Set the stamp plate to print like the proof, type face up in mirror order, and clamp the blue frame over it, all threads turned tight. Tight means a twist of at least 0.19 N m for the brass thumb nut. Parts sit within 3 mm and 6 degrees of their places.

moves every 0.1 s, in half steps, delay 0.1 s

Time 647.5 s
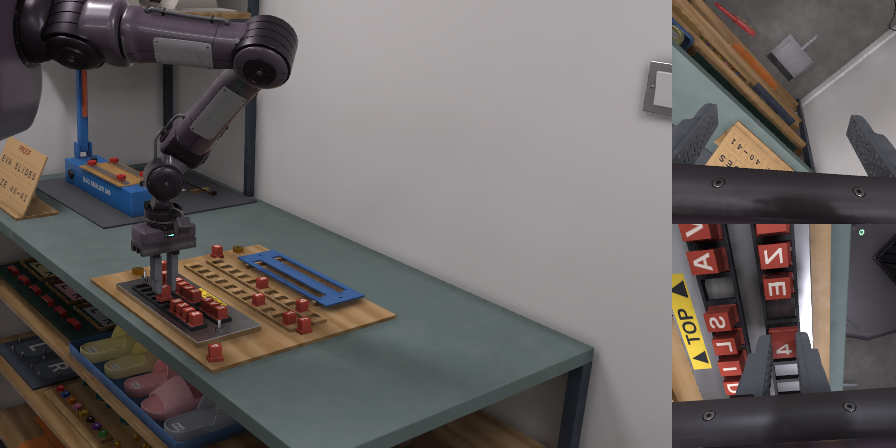C517 R427654622500600499422500437019e473536586 L276578704500600500401500513110e235490643

R500508497
R499510499
R499508499
hold
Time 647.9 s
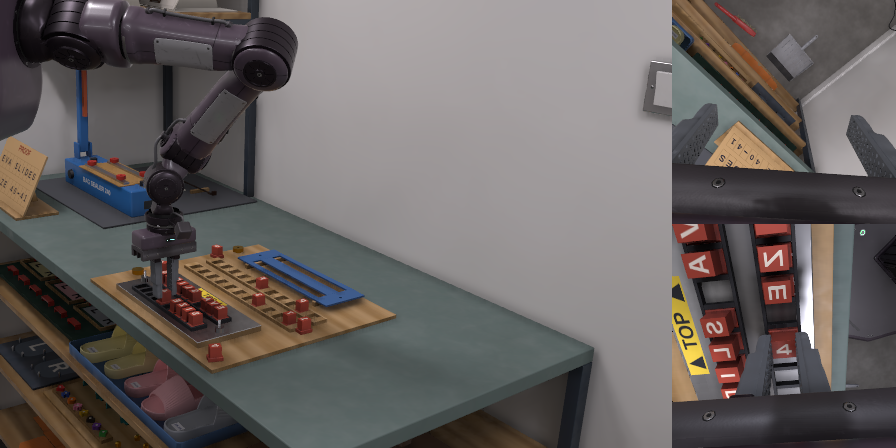C517 R427656621500600499422500437019e473537587 L276578704500600500401500513110e235490643

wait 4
R500500497
hold
hold
R499500499499502499512
hold
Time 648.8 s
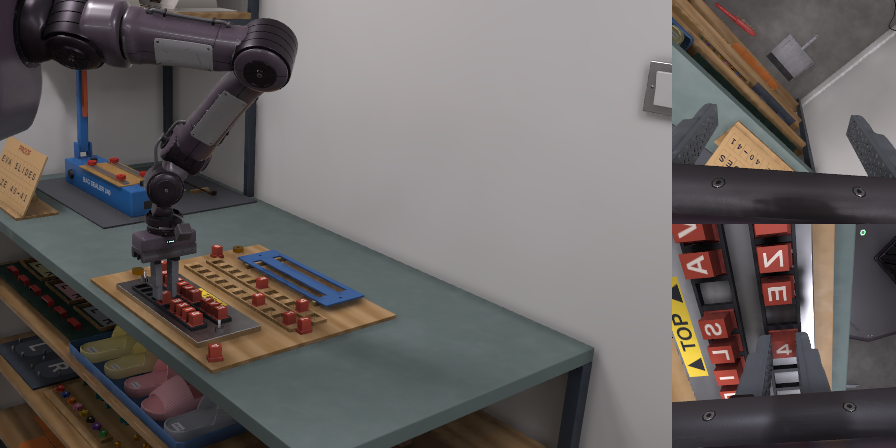C517 R427657621500600499422500437019e473537588 L276578704500600500401500513110e235490643

hold
hold
hold
hold
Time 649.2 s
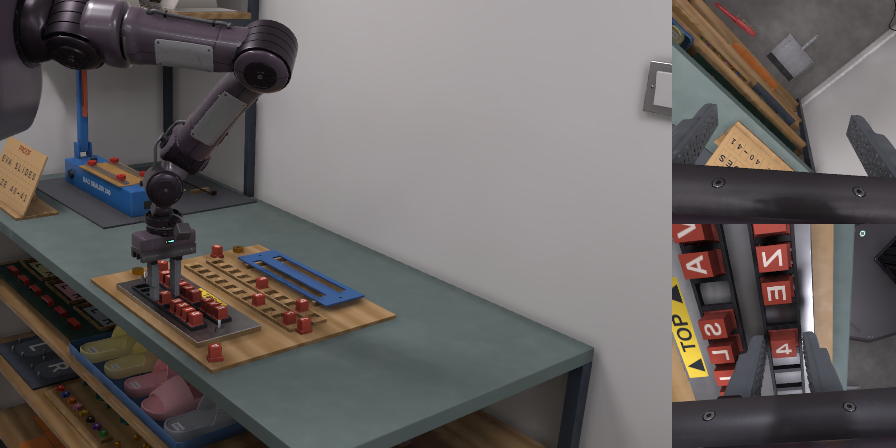C517 R427657621501600499422500438031e473537588 L276578704500600500401500513110e235490643

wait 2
R500476497
R501456501
R502464514503510500500
R505482533500524500500
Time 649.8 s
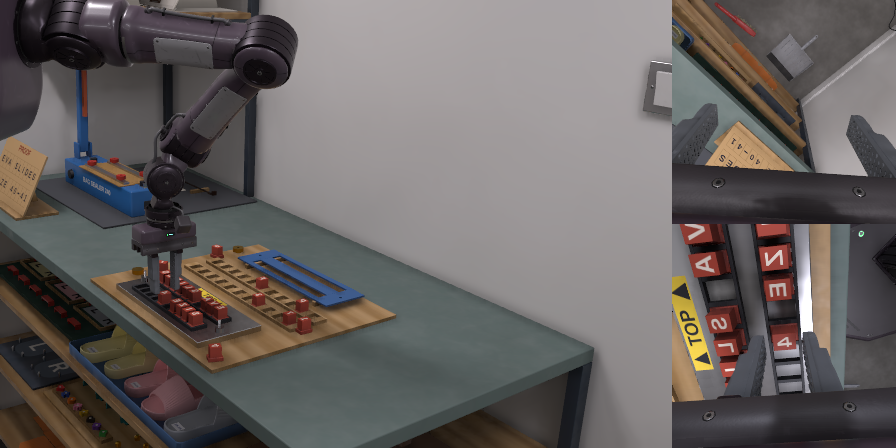C517 R427652622501600499422500438031e473535586 L276578704500600500401500513110e235490643

R513492566500540500500
R517498597500554500500
R521500618500560500500
R522498627500562500500e492534585
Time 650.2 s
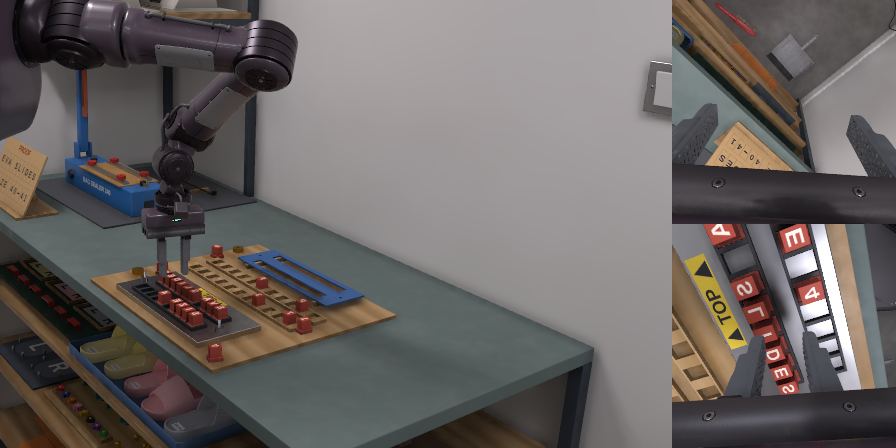C517 R429650633500600500409500458031e474539592 L276578704500600500401500513110e235490643

R523498629500562500500
R524498630501562499500
R522498627500562500500
R522498627500562500500
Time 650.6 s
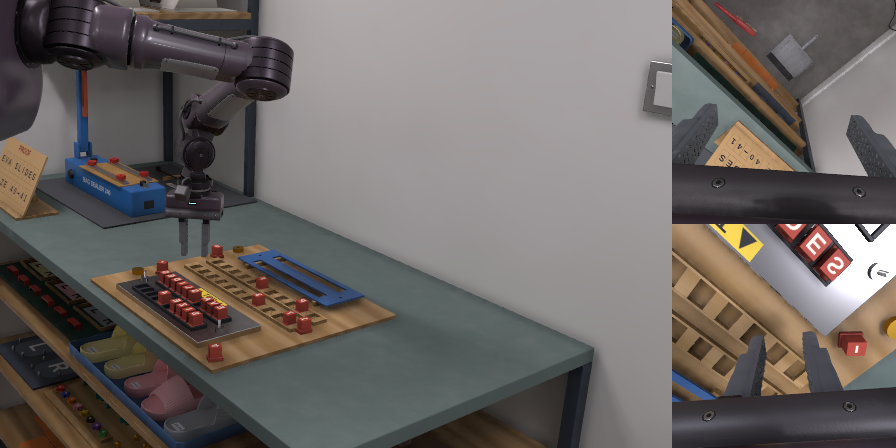C517 R435650661500600499400500504031e471546610 L276578704500600500401500513110e235490643

R521498617501560499500
R519500606501558499500
R514506576501546499500e464512561
R509512543501530499500
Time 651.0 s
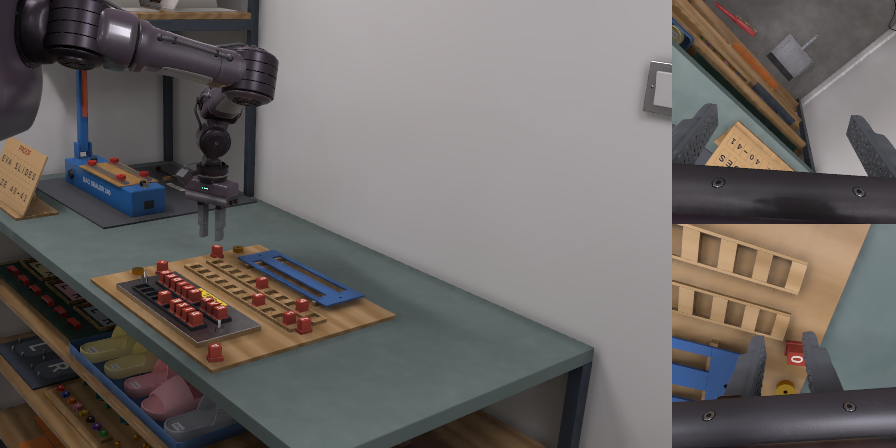C517 R440650692499600499416500554031e463552628 L276578704500600500401500513110e235490643

R507516517501514499500
R501520501
hold
R500502497
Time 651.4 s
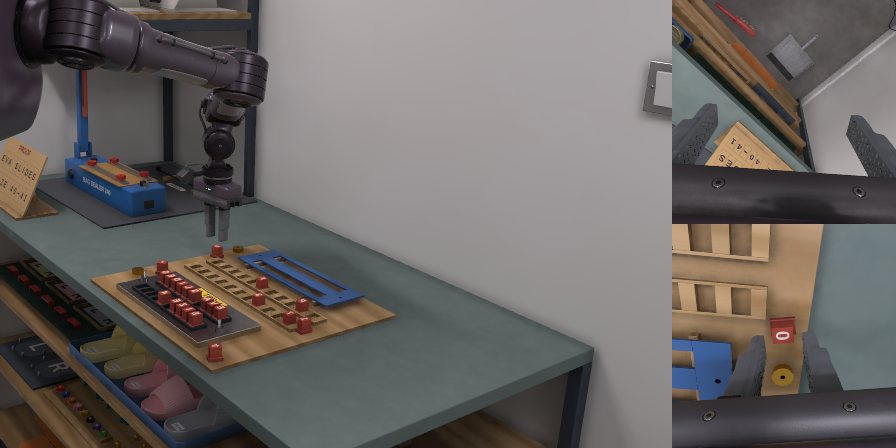C517 R441654698500600499424500565031e459554634 L276578704500600500401500513110e235490642

hold
R500500497
hold
hold
R500512497
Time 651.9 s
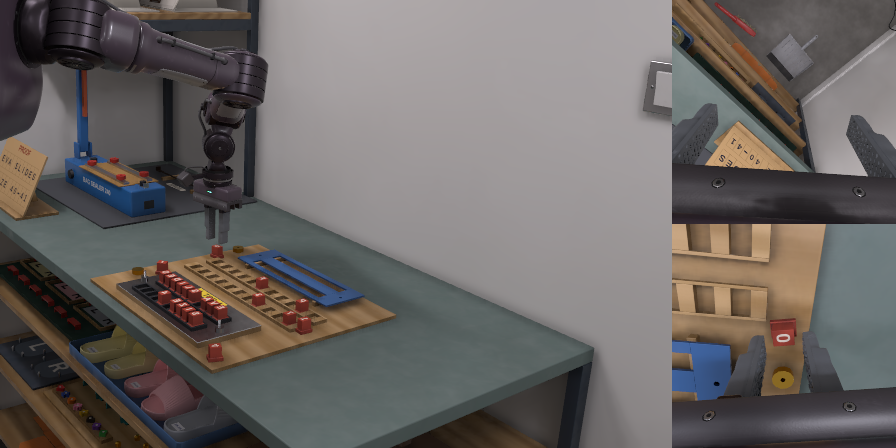C517 R441654698500600499424500565031e459554633 L276578704500600500401500513110e235490642

R500526497
R500528497
R500522497
R499512499
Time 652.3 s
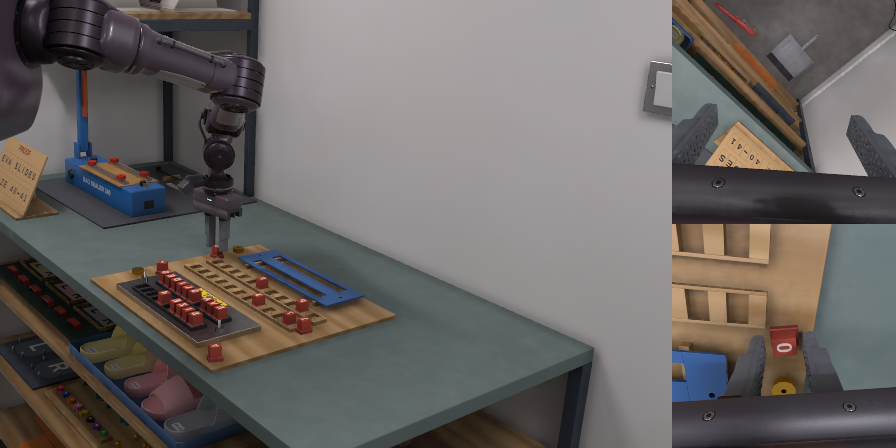C517 R441659698500600499424500565031e458556634 L276578704500600500401500513110e235490642

hold
hold
hold
R500498497501502499469
hold
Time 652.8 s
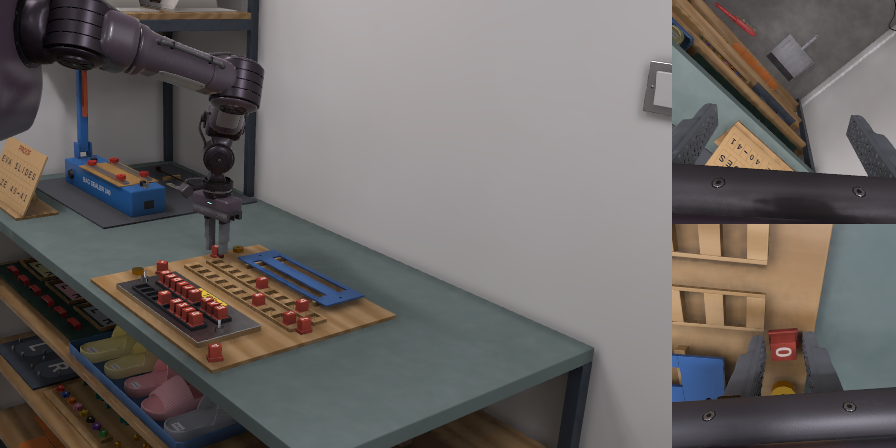C517 R441661698500600499424500565031e457557635 L276578704500600500401500513110e235490642

R500498497500500500500
hold
hold
hold
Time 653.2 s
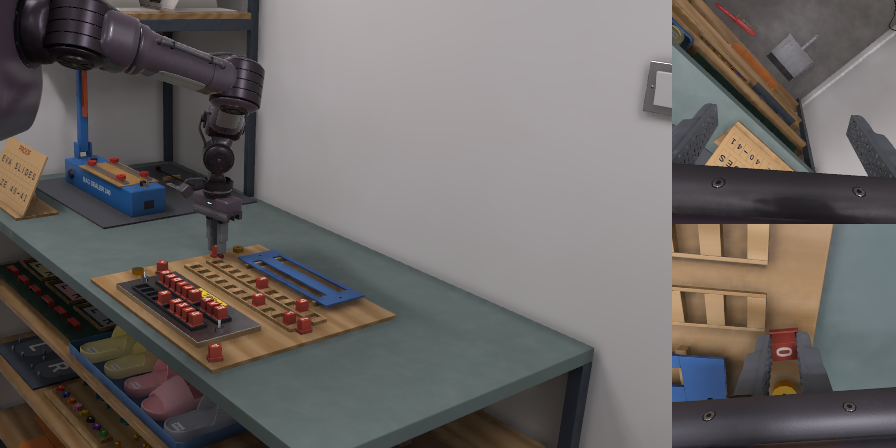C517 R441661698500600500424500566019e457557634 L276578704500600500401500513110e235490642

hold
hold
R499472499
R499446496500498500500
R495438483500488500500
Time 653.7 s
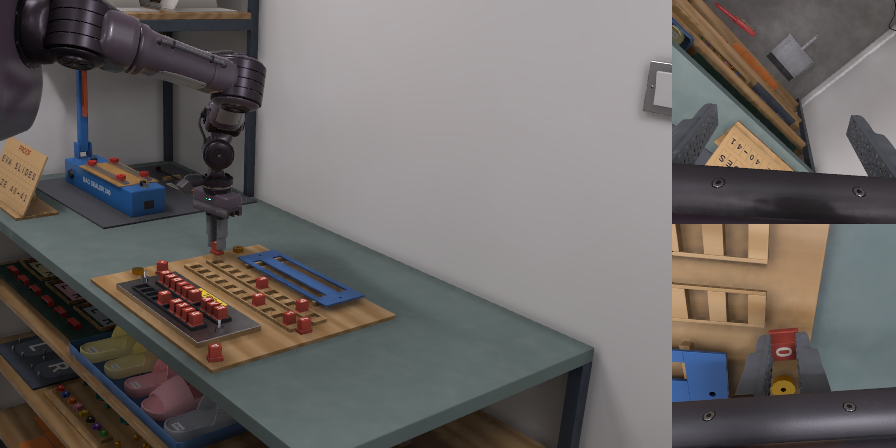C517 R441658698500600500424500565019e458556634 L276578704500600500401500513110e235490642

R491444465500476500500
R484462434500460500500
R478480405499446501500
R473492385499440501500e534476433
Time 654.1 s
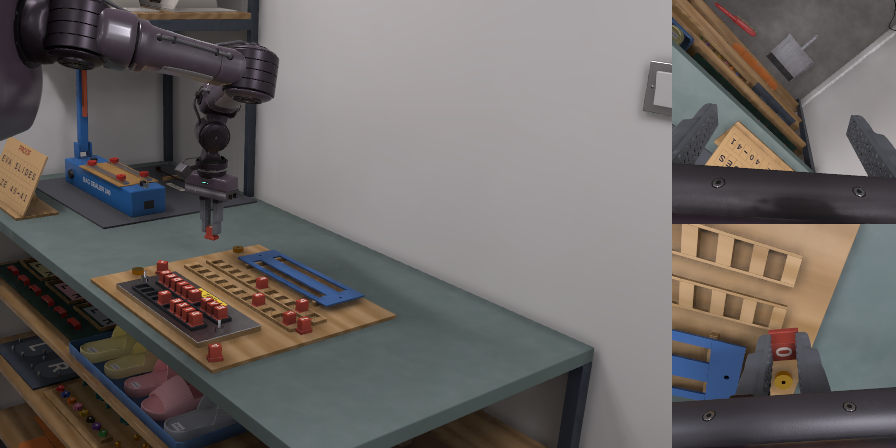C517 R439647688500600500411500545019e464550626 L276578704500600500401500513110e235490642

R471496376500440500500e528474432
R467498375500438500500
R467500375499438501500
R468500373499438501500
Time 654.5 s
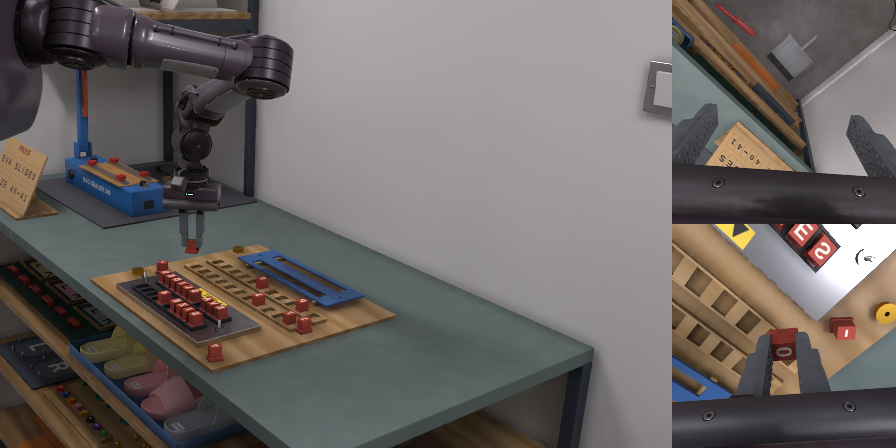C517 R432646661500600500400500499019e471545609 L276578704500600500401500513110e235490643

R468500376500438500500
R470500385500440500500
R474500398499442499500
R482506425499454499500
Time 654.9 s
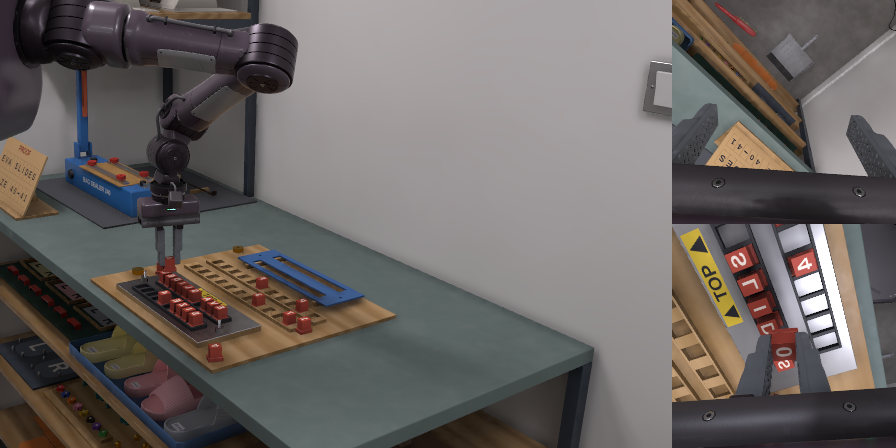C517 R426646637500600500409500459019e474539593 L276578704500600500401500513110e235490643

R489516454499470501500
R494526478499484501500
R500530494
R500528500
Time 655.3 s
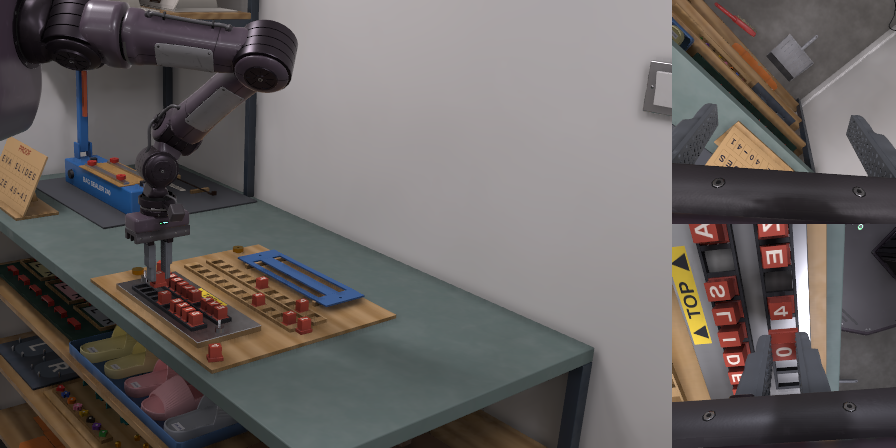C517 R423650626501600499422500437019e474538589 L276578704500600500401500513110e235490643

R499524499
R499512496
hold
hold
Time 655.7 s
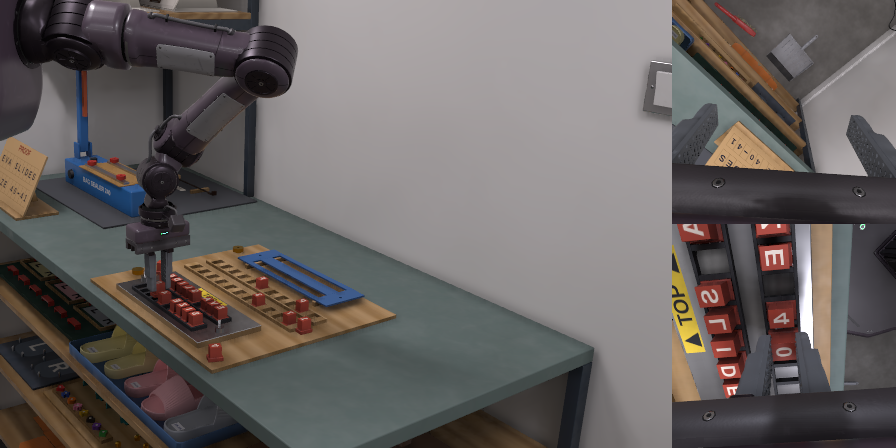C517 R423655626501600499422500437019e473540592 L276578704500600500401500513110e235490643

hold
R500502500503500500500
R500506500
R499508499
